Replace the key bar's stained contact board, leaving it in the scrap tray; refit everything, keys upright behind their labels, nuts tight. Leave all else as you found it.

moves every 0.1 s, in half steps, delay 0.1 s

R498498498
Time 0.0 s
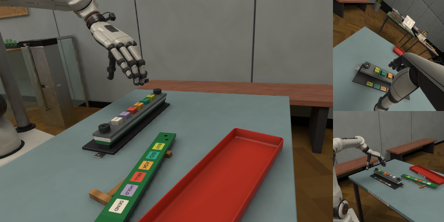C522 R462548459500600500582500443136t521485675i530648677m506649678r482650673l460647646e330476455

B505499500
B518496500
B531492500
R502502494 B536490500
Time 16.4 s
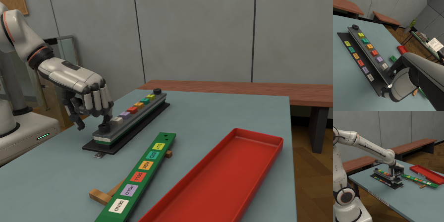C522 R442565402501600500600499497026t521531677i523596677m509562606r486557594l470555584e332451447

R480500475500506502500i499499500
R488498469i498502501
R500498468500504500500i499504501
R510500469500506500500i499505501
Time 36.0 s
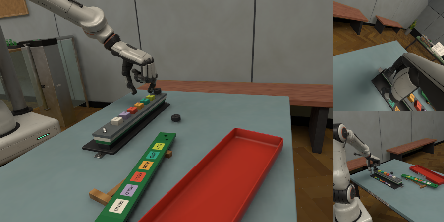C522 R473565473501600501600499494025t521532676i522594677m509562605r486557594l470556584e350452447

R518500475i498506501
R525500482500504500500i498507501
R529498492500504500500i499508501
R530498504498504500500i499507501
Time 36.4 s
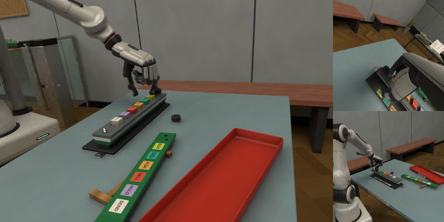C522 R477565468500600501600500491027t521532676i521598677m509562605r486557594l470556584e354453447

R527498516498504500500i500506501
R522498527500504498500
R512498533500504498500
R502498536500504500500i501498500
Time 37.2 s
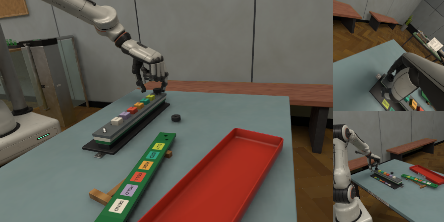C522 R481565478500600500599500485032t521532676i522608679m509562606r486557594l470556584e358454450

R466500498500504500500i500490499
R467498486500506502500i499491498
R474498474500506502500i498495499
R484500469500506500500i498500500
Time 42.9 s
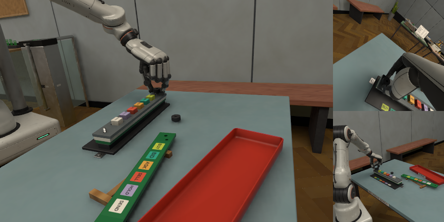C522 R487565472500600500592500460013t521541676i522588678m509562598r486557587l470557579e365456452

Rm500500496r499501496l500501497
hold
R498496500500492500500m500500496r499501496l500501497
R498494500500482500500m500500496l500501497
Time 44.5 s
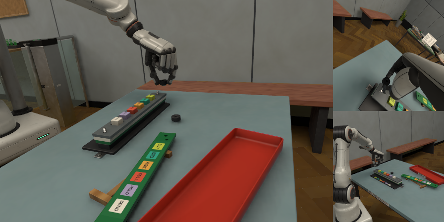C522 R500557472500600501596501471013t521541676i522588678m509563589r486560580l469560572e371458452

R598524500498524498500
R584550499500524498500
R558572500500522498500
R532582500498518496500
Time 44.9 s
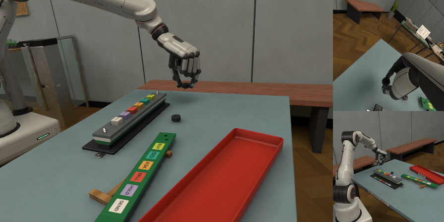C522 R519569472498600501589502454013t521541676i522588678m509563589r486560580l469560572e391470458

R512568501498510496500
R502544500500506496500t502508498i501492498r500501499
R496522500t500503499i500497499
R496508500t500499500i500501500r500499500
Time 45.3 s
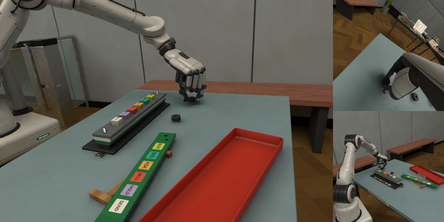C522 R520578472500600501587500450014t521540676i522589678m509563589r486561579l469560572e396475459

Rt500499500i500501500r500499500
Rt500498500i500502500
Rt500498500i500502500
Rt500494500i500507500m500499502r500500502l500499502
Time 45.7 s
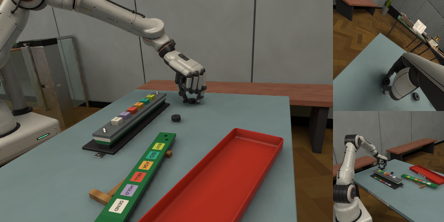C522 R520578472500600500587500450018t521538676i522591678m509563589r486560580l469560572e396475459

Ri499508500m500500503r500499505
Rm500499510l501497507
R498496500t501499500m500499512r500498509l501499504
R498486500m499499511l501498507
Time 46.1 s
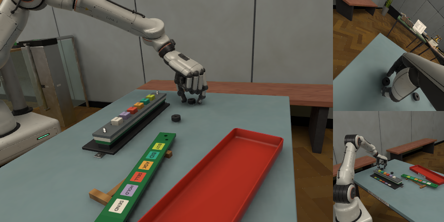C522 R520578473500600500587500450025t521534676i521599678m509562598r486558586l469557578e395475459

R498470500m499500507r500499506l501499506
R498452500
R496438500r500500503
R494434498l500500502
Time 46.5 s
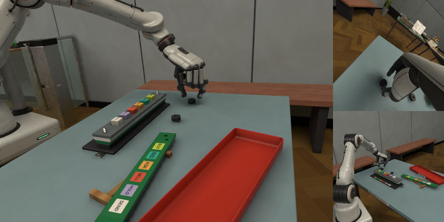C522 R520569473500600501587500450026t521534676i521600678m509562605r486557592l470556584e393472459

R490434493
R471452480
R454472465
R454488465
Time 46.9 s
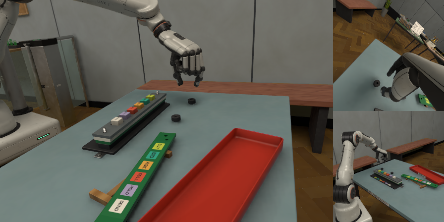C522 R513559467500600501587500450026t521534676i521600678m509562605r486557594l469556585e386466456

R466494474
R481498487
hold
hold
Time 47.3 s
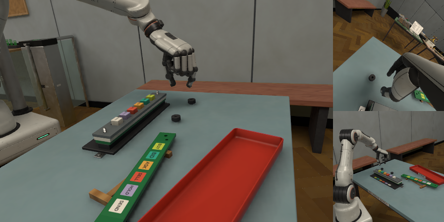C522 R510559465500600501587500450026t521534676i521600678m509562605r486557594l469556585e382464454

hold
Rt500499500i500501500m500500501
Rt500490502i501512502m500500512
Rt499473503i503525503m498517546
Rt500459500i507540500m497547566
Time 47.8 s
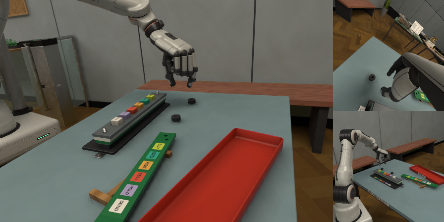C522 R510559465500600500587500450034t521528678i522607679m509561612r486557594l469556585e382464454

Rt501466498i508531498m499574557
Rt501475496i509521497m502565528
Ri506510497m503543506
Rm502521500
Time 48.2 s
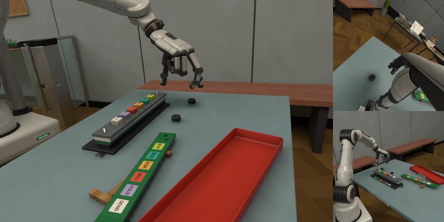C522 R510559465500600500587500450132t522487676i532645678m508635679r486557594l469556585e382464454

hold
R494494496t500505502i500498500m500491500
R485486489t500511501i500493499m500489499
R469482478500498500500t500516501i501493499m500489499
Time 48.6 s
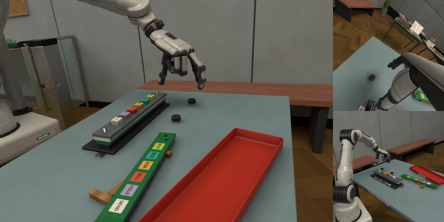C522 R510558465500600500587500450133t522486676i533640680m509643678r486557594l469556585e380463454

R450482463500496500500t500512500i501496498m500491500
R435486448500496500500i501494499m500487500
R426490441500496500500t499503499i500489500m500487501
R420496439500494500500t499508500i500488500m500488500
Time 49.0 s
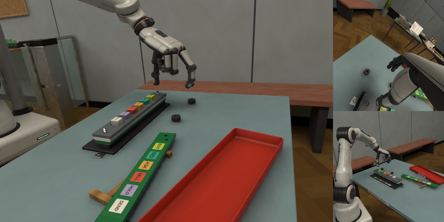C522 R498555456501600500588500453108t522501677i534632678m509628678r486557594l469556585e367456449

R418498439500494502500t500512500i500488500m500489500
R420502437498494502500i500490500m500495500
R422506437498494502500t500510500i500495500m500495500
R431516446500496502500t500503500i500496500
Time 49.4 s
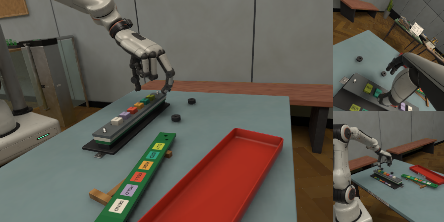C522 R479556440501600500591499458082t522513677i534616678m509617678r486557594l469556585e350452444

R447530459500496502500t500503500
R467540476t500499500i500499500
R485544489t500504500i500498500m500498500r500500499l501500499
R496542498t500501500r499500500l501500500
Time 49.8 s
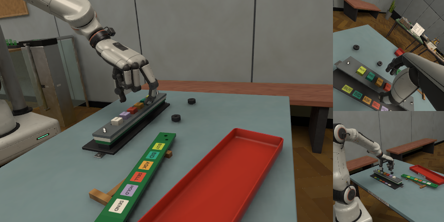C522 R471563434501600500592499460078t522515677i534615678m509614678r486557594l469556585e346452444

R500536500t500505500i500495500m500495500
R498524500t500505500i500495500m500495500r500500501
R498512498i500495500m500495500
R498502498t500504500i500495500m500495500
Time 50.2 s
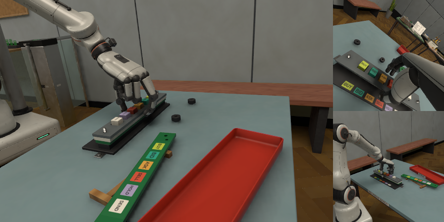C522 R471570434500600500591500460068t522520677i534610678m509609678r486557594l470556585e350452444

Rt500504500i500495500m500495500
Rt500504500i500495500m500495500
Rt500505500i500495500m500495500
Rt499500500i500494500m501500500
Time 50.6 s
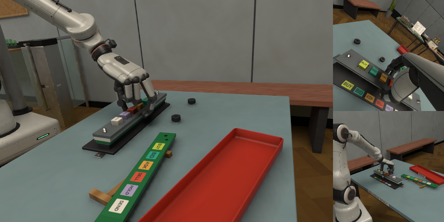C522 R471570434500600500591500459059t522524677i534604678m509604678r486557594l470556585e350452444

Rt500504499i500499499m500499499r500500499l500500499
Rt500508499i499498499m500497499r500500497l500500497
R498496500t501513498i499496499m500495498r500500496l501500496
R498492500m500495499r500500496
R498488500i500494500m500494499r500500496l501501496
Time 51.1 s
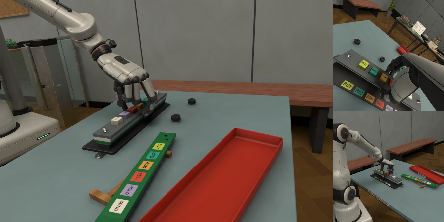C522 R471570434500600500591500459057t522525677i534604678m509603678r486557591l470556582e350452444

R498486498i500494499r500500496
R498486498r500500496l501501497
R498488498i499494499r500501496l500501497
R498492500
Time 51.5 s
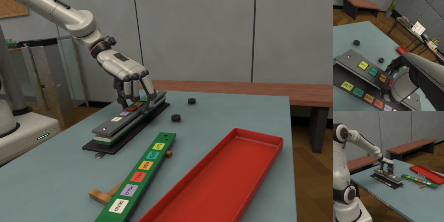C522 R471567434500600500591500459057t522525676i534603678m509603678r486557586l470557578e348452444

Rr499501496l500501497
R498496500
Rr499501497l500501497
hold
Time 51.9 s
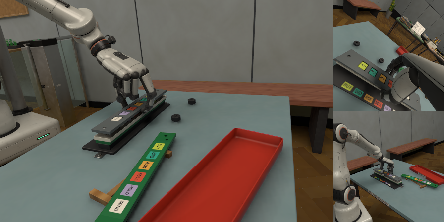C522 R471566434500600500591500459057t522525676i534603678m509603678r486558582l470558575e348452444

hold
R498494498r500502499l500501499
R498486498
R498482500
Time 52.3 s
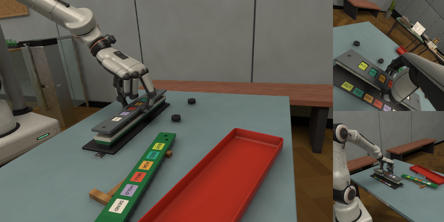C522 R471566434500600500591500459057t522525676i534603678m509603678r486559580l469559573e347452444

R498482500t500511499r500502499
R498484500
R498488498
R498492498
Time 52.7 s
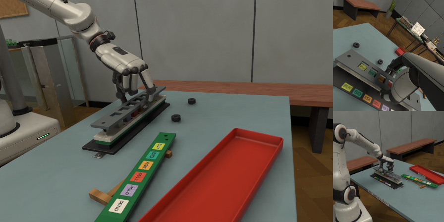C522 R471562434500600500591500459057t521525677i534603678m509603678r486561579l469560572e346451444

hold
hold
hold
R502486500
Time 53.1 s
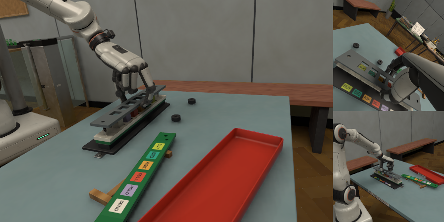C522 R471562434500600500591500459057t521525677i534603678m509603678r486561579l469560572e346451444

R510476505
R533474516
R556482526
R576488535
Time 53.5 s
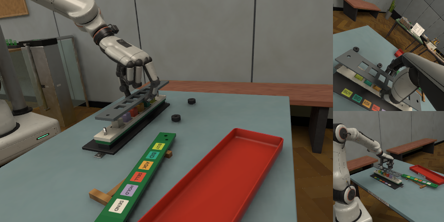C522 R478557438500600500591500459057t521525677i534603678m509603678r486561579l469560572e351452444

R588492540
R593498544
R593506544
R588522542
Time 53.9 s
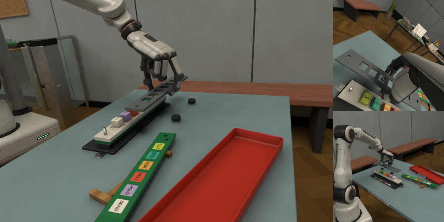C522 R499558447499600499591501459057t521525677i534603678m509603678r486561579l469560572e370457447

R578538535
R556554526
R533560514
R514550505502502496500
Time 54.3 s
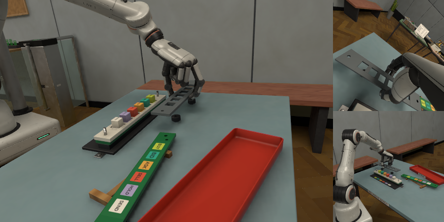C522 R512569453499600499591501459057t521525677i534603678m509603678r486561579l469560572e385465450

R502532500
R496514500
hold
hold
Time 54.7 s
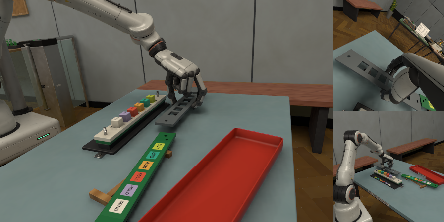C522 R513574453500600500591500459057t521525677i534603678m509603678r486561579l469560572e387466450

hold
hold
R498496498
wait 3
R496504500
R496512500t501509499i500496499m500496499
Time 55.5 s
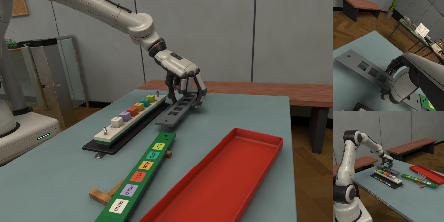C522 R513575453500600500591500458057t521525677i534603678m509603678r486561579l469560572e387466450

R496512500t500503500i500499500m500499500
R498504500t500499500i500501500m500501500
Rt500499500i500501500m500501500
Rt500498500i500502500m500502500
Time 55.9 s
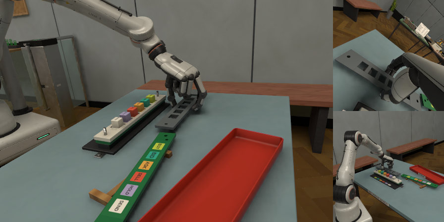C522 R513576453500600500591500459060t521523677i534604678m509604678r486561579l469560572e387467450

Rt500498500i500503500m500503500
Rt500495500i500507500m500507500r500499502l500499502
Rt500501500i500504500m500504500r500500505l500500504
R498488500t500499500i500504500m500504500r500498505l500498505
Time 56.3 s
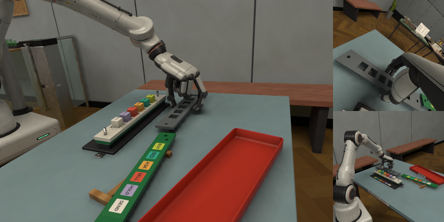C522 R513576453500600500591500459069t521520677i534610678m509610678r486560582l468559574e387467450

R498474500t500502500r500497509l501497508
R494454498l501498505
R490436495r499501505l501500504
R473428488r500500503l501500502
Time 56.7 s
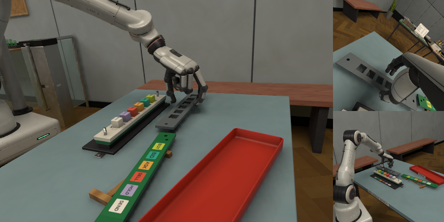C522 R511565453500600500591500459068t521522677i534611678m509612678r486559590l469557582e384464450

R445434476r500500503
R424450465r500499502l500499502
R410470458r500499502l500499502
R406488458500498502500
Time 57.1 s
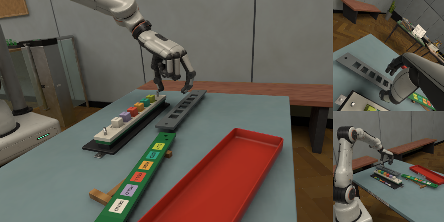C522 R497556446501600500591499459068t521522677i534611678m509612678r486558593l469556584e367456446

R404496458
R405504456l501500500
R407510456
R426520467
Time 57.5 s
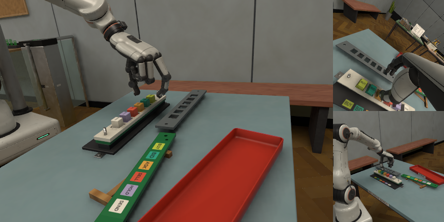C522 R475557436501600500591499459068t521522677i534611678m509612678r486557594l470556584e349452444

R451534479
R477546488
R492548496t500501500i500499500m500499500
R496544498t500505500i500494500m500494500
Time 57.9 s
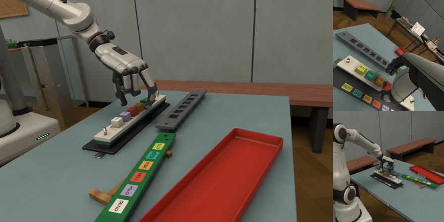C522 R471567434500600500591500459067t521522677i534611678m509611678r486557594l470556584e348452444

R498536500
R498524500t500505500i500494500m500494500
R498510500t500504500i500494500m500494500
Rt500504500i500494500m500494500
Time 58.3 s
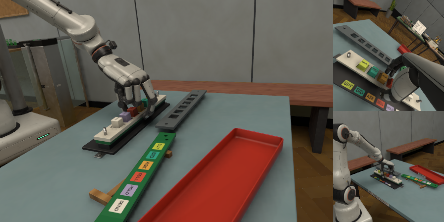C522 R471572434500600500591500459054t521527677i534603678m509603678r486557594l470556584e351452444

Rt500499500i500494500m500494500
Rt500501499i500498499m500499499
Rt500506499i499498499m500498499r500500499l500500499
Rt501512498i499497499m500497498r500500496l500500496
Rt501513498i499495499m500495498l501501496
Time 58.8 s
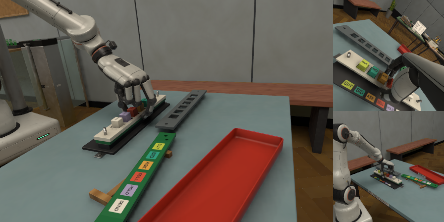C522 R471572434500600500591500459052t521527676i534601678m509601678r486557593l470556584e351452444

Rr500500496l501501496
R498494498i500494499r500500496l501501496
R498490498r500500496
R498486500r500501496l500501497
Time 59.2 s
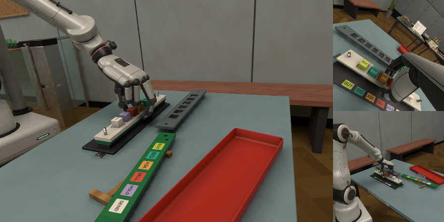C522 R471571434500600500591500459050t522529676i534601678m509601678r486557587l470557578e350452444

R498484500r500501496l500501497
R498486500
R498490498m499495499r499501496l500501497
R498492498
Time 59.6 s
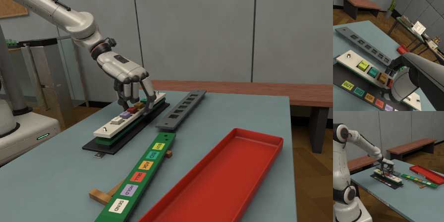C522 R471569434500600500591500459050t522529676i534601678m509601678r486558583l470558575e349452444

hold
R498496500r500502498l500501498
hold
hold
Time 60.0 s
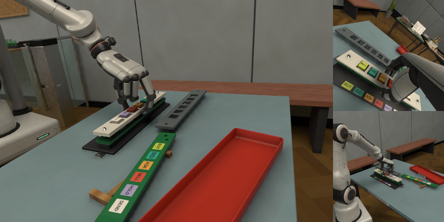C522 R471568434500600500591500459050t522529676i534601678m509601678r486560580l469560572e349452444

Rr499502499
hold
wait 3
R498488498
R498478500
